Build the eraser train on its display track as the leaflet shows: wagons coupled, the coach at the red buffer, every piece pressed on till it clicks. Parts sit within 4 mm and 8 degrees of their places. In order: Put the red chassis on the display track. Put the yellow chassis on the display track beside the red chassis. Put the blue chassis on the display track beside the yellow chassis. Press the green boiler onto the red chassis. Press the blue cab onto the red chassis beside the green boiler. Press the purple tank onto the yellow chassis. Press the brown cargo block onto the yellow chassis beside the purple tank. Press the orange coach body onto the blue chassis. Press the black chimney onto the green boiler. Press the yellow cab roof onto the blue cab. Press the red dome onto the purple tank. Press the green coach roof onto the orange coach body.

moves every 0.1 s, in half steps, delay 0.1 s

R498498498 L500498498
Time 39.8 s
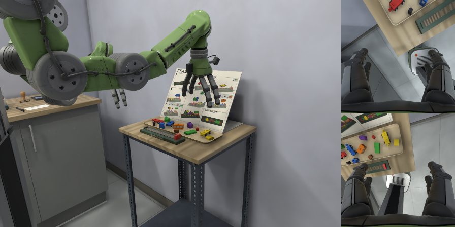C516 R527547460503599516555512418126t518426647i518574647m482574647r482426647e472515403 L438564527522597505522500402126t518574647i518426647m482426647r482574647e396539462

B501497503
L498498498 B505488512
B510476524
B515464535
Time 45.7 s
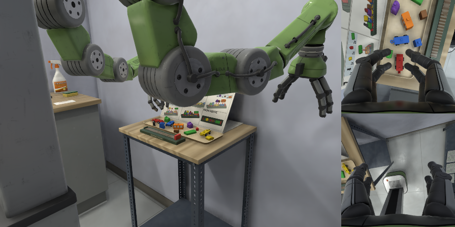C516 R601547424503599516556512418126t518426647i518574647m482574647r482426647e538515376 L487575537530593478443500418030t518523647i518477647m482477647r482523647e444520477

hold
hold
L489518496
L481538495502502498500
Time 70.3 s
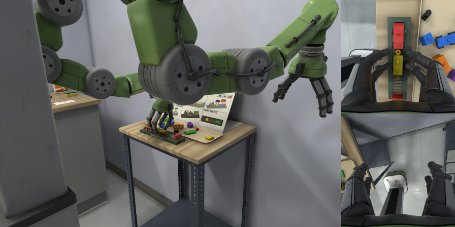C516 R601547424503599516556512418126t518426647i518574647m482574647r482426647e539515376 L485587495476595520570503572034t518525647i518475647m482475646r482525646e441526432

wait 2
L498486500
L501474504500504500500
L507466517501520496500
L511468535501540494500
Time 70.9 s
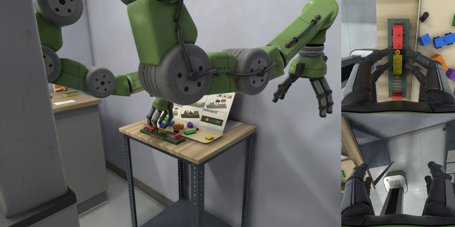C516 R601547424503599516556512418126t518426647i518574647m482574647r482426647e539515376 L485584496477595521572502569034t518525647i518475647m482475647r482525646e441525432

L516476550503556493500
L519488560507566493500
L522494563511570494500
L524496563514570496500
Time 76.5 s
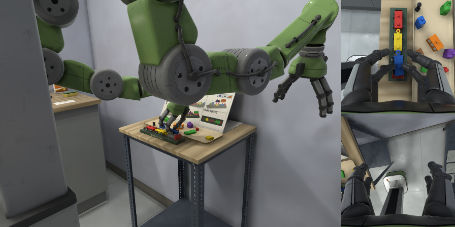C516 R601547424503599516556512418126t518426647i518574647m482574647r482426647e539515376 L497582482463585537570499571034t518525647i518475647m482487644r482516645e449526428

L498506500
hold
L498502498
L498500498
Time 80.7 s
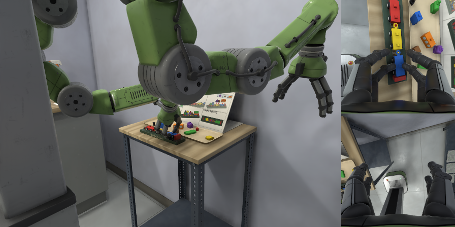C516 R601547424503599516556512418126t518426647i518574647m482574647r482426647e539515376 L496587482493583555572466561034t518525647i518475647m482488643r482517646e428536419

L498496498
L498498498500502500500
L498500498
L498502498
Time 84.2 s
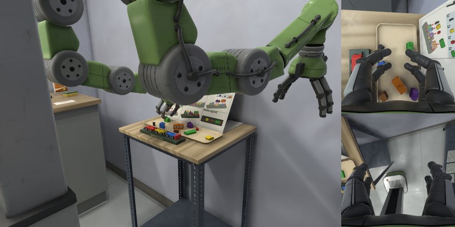C516 R601547424503599516556512418126t518426647i518574647m482574647r482426647e539515376 L492581531469586541574494567030t518523647i518477647m482477646r482523646e458522452

L495500561497500509500
L497502543499500504500
L497506519
L497506505
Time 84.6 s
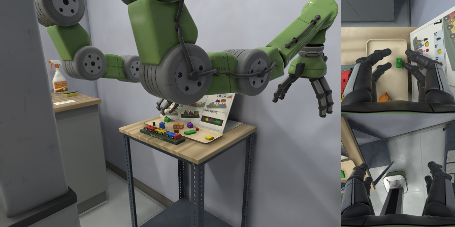C516 R601547424503599516556512418126t518426647i518574647m482574647r482426647e539515376 L491581544464585539573500568030t518523647i518477647m482477646r482523646e463518462

L498504498
L500502498500500500500
hold
hold
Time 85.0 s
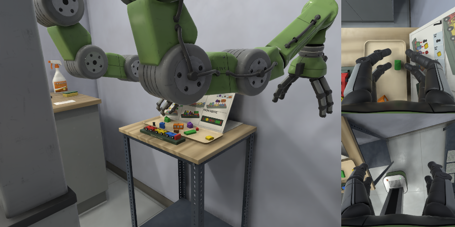C516 R601547424503599516556512418126t518426647i518574647m482574647r482426647e539515376 L491583544464585539573500568030t518523647i518477647m482477646r482523646e463518462

hold
L498498498
L498500498
L496508499
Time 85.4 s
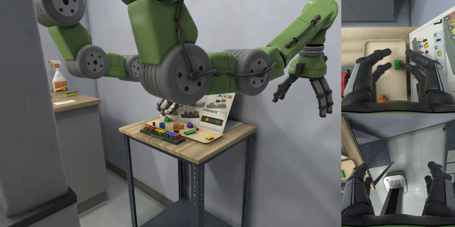C516 R601547424503599516556512418126t518426647i518574647m482574647r482426647e539515376 L491583544464585539573500568030t518523647i518477647m482477646r482523646e463518462

L496516499
L498522498
L498522498
L498514498
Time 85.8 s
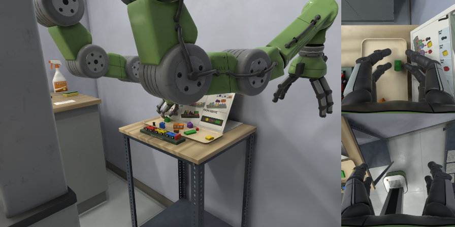C516 R601547424503599516556512418126t518426647i518574647m482574647r482426647e539515376 L491587544464585539573500568030t518523647i518477647m482477646r482523646e464519462

L498508498
hold
hold
hold
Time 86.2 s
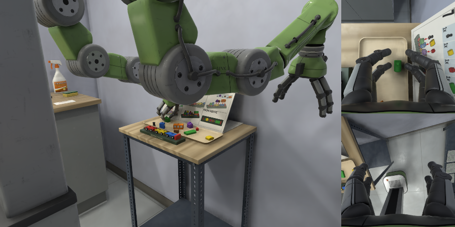C516 R601547424503599516556512418126t518426647i518574647m482574647r482426647e539515376 L491588544464585539573500568030t518523647i518477647m482477646r482523646e464520462

Lm500510500r500489499
Lm500516494r500484494
Lm500516494r500484494
Lm500516493r500484493
Lm500516493r500485493
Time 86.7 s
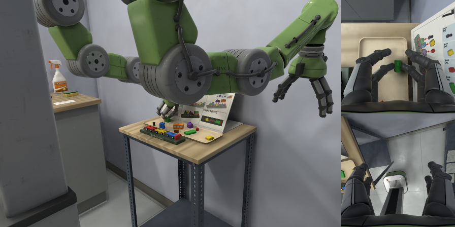C516 R601547424503599516556512418126t518426647i518574647m482574647r482426647e539515376 L491588544464585539573500568030t518523647i518477647m482486644r482513644e464520462

Lr500485493
Lm500515493
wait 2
L498484498
L497470494
L489458479
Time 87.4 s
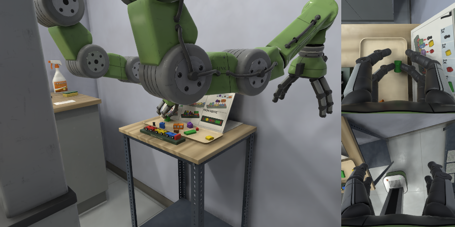C516 R601547424503599516556512418126t518426647i518574647m482574647r482426647e539515376 L491585544464585539573500568030t518523647i518477647m482487644r482513643e463519462

L476454461
L462462437500498500500
L451476417498494500500
L445490407
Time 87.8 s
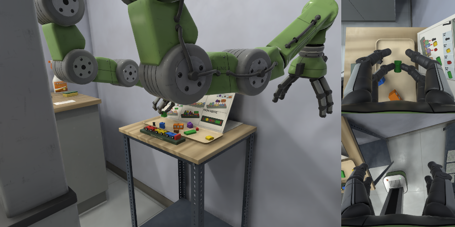C516 R601547424503599516556512418126t518426647i518574647m482574647r482426647e539515376 L484578532464585539572499569030t518523647i518477647m482487644r482513643e454523450

L447498409498494502500
L451502417498494502500
L456502426
L464504441498496500500
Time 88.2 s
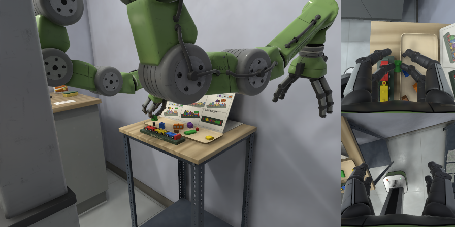C516 R601547424503599516556512418126t518426647i518574647m482574647r482426647e539515376 L474578514464585537571499571030t518523647i518477647m482487644r482513643e442526436

L473506458
L484508478
L495508491
L498506498498498502500
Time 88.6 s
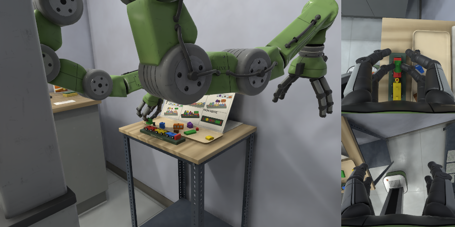C516 R601547424503599516556512418126t518426647i518574647m482574647r482426647e539515376 L471579508463586536570499572030t518523647i518477647m482487644r482513643e439527431

L498504498
L498502498
hold
hold
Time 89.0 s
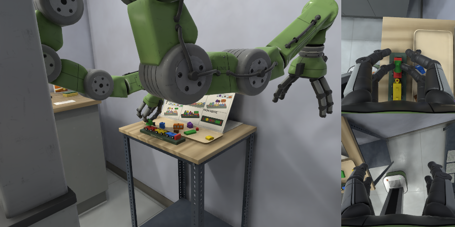C516 R601547424503599516556512418126t518426647i518574647m482574647r482426647e539515376 L471580508462585536569501572030t518523647i518477647m482487644r482513643e439527432

L500502498
L499506496500498498500
L500506498
L498506498
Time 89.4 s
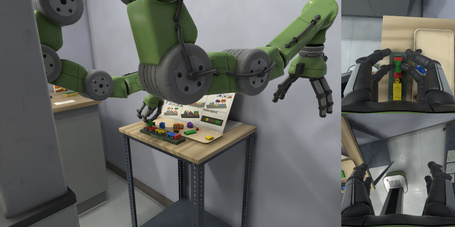C516 R601547424503599516556512418126t518426647i518574647m482574647r482426647e539515376 L471581508462586535569500573030t518523647i518477647m482487644r482513643e439528432

L498506498
L498506498
L498508498
L498508498
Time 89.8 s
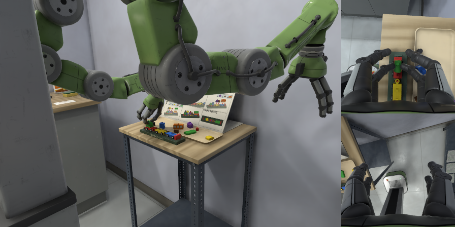C516 R601547424503599516556512418126t518426647i518574647m482574647r482426647e539515376 L471582508462586535568500573030t518523647i518477647m482487644r482513643e439528432

L498508498
L498510498
hold
hold
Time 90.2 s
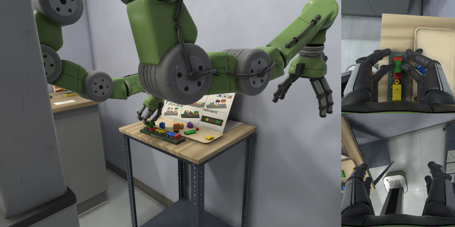C516 R601547424503599516556512418126t518426647i518574647m482574647r482426647e539515376 L471583508463586536569500573030t518523647i518477647m482487643r482512643e439529432

Lm500495499r500505499
Lm500493498r500507498
L498508498m500493498r500507498
Lm500492498r500508498
Lm500492502r500509501
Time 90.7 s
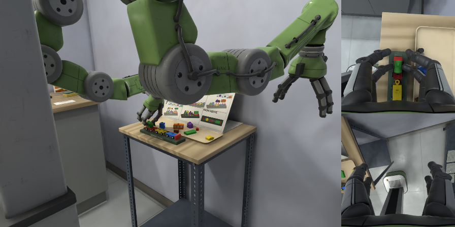C516 R601547424503599516556512418126t518426647i518574647m482574647r482426647e539515376 L471584508463586535569500573030t518523647i518477647m482481641r482519641e439529432

Lm500497503r500504503
Lm500502503r500498503
Lm500503503r500496503
Lm500501503r500498503
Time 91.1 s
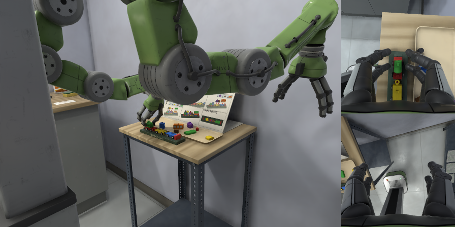C516 R601547424503599516556512418126t518426647i518574647m482574647r482426647e539515376 L471584508463586535569500573030t518523647i518477647m482477644r482523643e439529432

Lr500501503
hold
hold
L498486498t500502500i500498500m500498500r500502500
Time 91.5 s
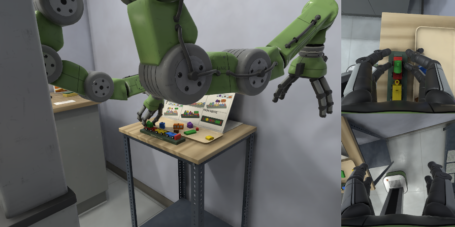C516 R601547424503599516556512418126t518426647i518574647m482574647r482426647e539515376 L471584508462586535569500573030t518523647i518477647m482477647r482523647e439529432

L500474498498502500500
L507464503496514499500
L514464510493530497500
L523474517491546495500
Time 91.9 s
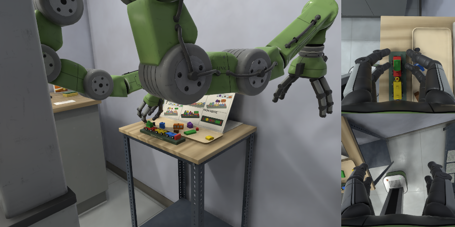C516 R601547424503599516556512418126t518426647i518574647m482574647r482426647e539515376 L473578509467587536576501565033t518525647i518475647m482475647r482525647e438527431

L530484522491560493500
L532494523493568493500
L534496525497570494500
L534500523503570495500
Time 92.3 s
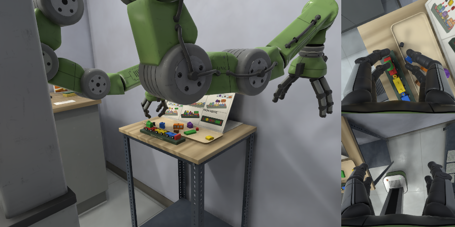C516 R601547424503599516556512418126t518426647i518574647m482574647r482426647e539515376 L481576514489590542597501523034t518525647i518475647m482475647r482525647e436527431

L532502523508568497500
L530508522510562498500
L525516518510554498500
L516528510508534497500
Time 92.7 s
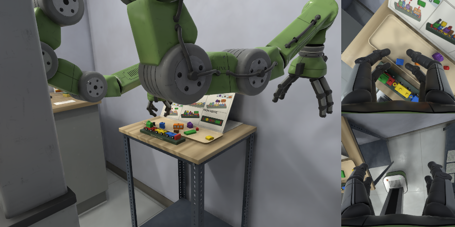C516 R601547424503599516556512418126t518426647i518574647m482574647r482426647e539515376 L488577519510588547597500478034t518525647i518475647m482475647r482525647e434529429

L505536503504514497500
L500528500
L498514498
L498506498
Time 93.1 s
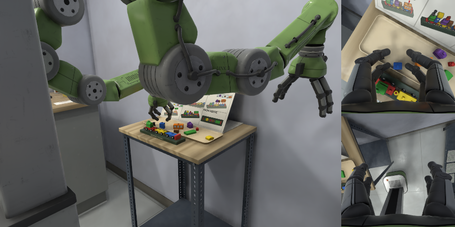C516 R601547424503599516556512418126t518426647i518574647m482574647r482426647e539515376 L489583520514587547596500472034t518525647i518475647m482475647r482525647e433531429

L498502498
hold
hold
L497508496
L497516492
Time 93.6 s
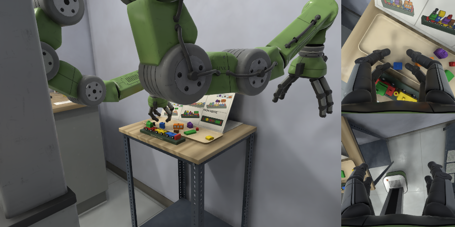C516 R601547424503599516556512418126t518426647i518574647m482574647r482426647e539515376 L489584520514587547596500472034t518525647i518475647m482475647r482525647e433532428

L497518494
L497516496
L498512498
L498506500
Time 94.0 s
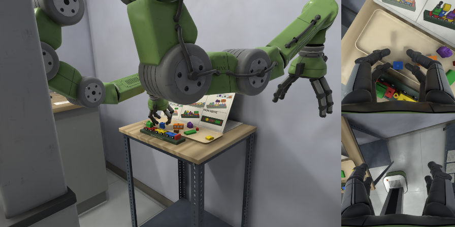C516 R601547424503599516556512418126t518426647i518574647m482574647r482426647e539515376 L489587519514587547596500472034t518525647i518475647m482475647r482525647e432532428

hold
L500500498
L500500498
hold
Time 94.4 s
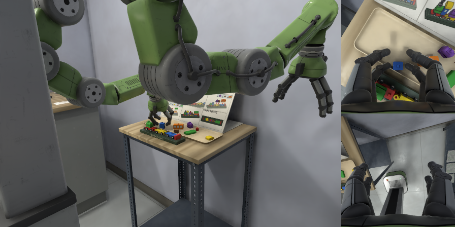C516 R601547424503599516556512418126t518426647i518574647m482574647r482426647e539515376 L489588519514587547596500472034t518525647i518475647m482475647r482525647e433533428

Lm500509500r500491500
Lm500517495r500484495
Lm500516495r500484495
Lm500516494r500484494
